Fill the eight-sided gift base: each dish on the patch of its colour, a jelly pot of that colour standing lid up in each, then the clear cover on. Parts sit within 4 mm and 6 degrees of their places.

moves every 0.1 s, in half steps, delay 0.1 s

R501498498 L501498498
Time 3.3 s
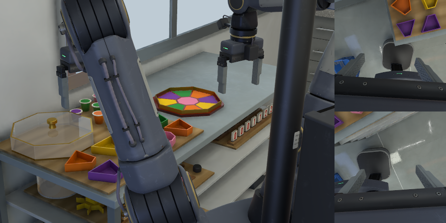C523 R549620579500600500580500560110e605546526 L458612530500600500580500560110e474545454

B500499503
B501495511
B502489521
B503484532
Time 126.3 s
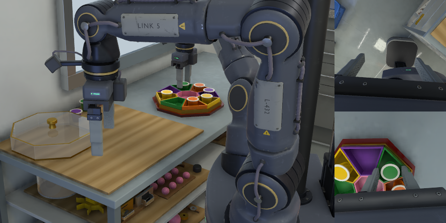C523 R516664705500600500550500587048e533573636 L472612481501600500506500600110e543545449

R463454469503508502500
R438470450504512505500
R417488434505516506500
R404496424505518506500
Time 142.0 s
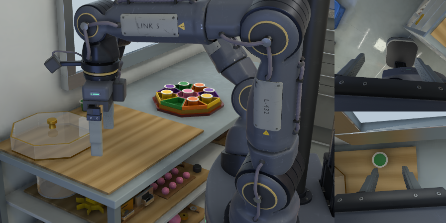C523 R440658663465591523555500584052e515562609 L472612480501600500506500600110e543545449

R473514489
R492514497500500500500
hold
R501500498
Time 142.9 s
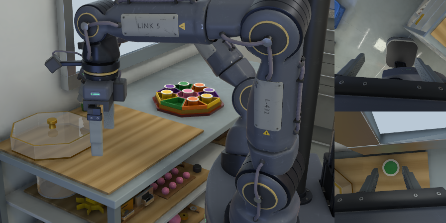C523 R434661661465591524556500583052e508566607 L472612480501600500506500600110e543545449

R492522507
R494518505
R498510503500500500485
hold
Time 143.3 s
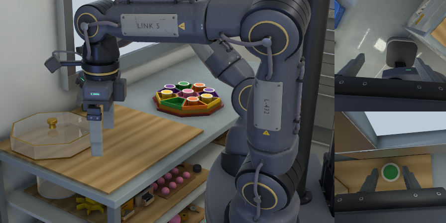C523 R432665662465591524556500583052e505569609 L472612480501600500506500600110e543545449

R503500500
hold
R504496498
R511484499
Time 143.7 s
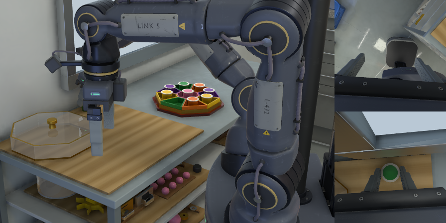C523 R432666662465591523556500583040e505570609 L472612480501600500506500600110e543545449

R528466499502498501496
R567452498502492501500
R604450496500488500500e587438501
R630466501498486499500
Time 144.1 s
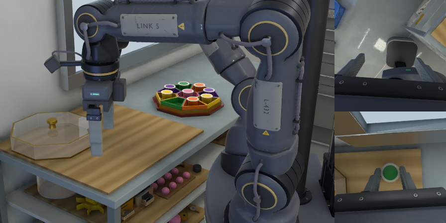C523 R442658662464590523553500585040e513563609 L472612480501600500506500600110e543545449

R646488503498484499500
R645498508498482499500
R644500509500482500500
R635498515500484500500
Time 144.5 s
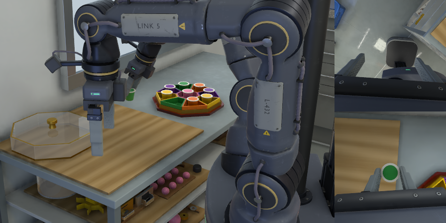C523 R473656664461590518542500591040e536553612 L472612480501600500506500600110e543545449

R627498519498484499500
R620500521498484499500
R601502519500484500500
R575512517500488500500
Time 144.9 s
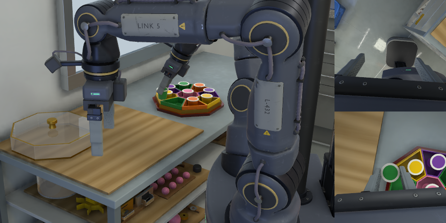C523 R499656668460591513531500595040e552550612 L472612480501600500506500600110e543545449

R547522511500492500500
R524528505
R509524502
R503514500
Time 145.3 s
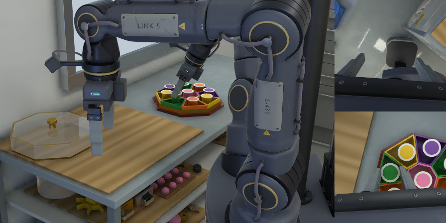C523 R508661670459591511526500597040e553551614 L472612480501600500506500600110e543545449

hold
R501498498
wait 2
R501502498
R500506500
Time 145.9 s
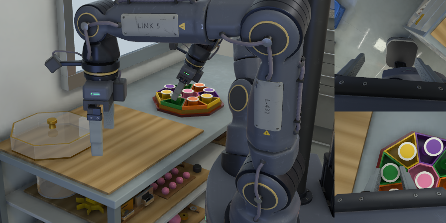C523 R508662670459591511526500597040e552551615 L472612480501600500506500600110e543545449

R500510500
R500508500500500500510
R501504498500500500508
hold
